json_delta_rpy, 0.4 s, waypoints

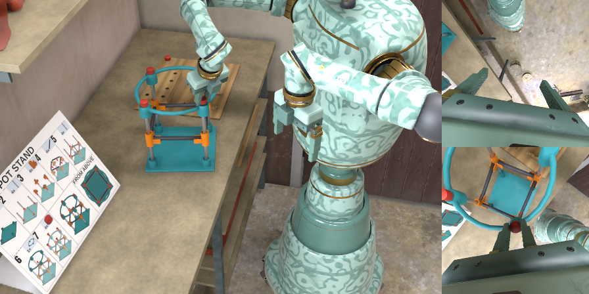R 403 -135 270, 8 -33 -94, -97 -23 -1, 23. L 313 253 379, 0 0 -100, -23 97 0, 110. Base. Camera 807 1109 1228, -26 -71 -66, -93 37 -4

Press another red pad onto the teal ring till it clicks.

{"right": {"position": {"x": 0.7, "y": 0.3, "z": -8.7}, "grip": 0.34}, "left": {"position": {"x": -0.2, "y": -0.3, "z": 0.5}, "rotation": {"roll": 0.0, "pitch": -0.1, "yaw": -0.4}}, "base": {"forward": 0.0, "left": -0.1, "turn_left": 0.0}}
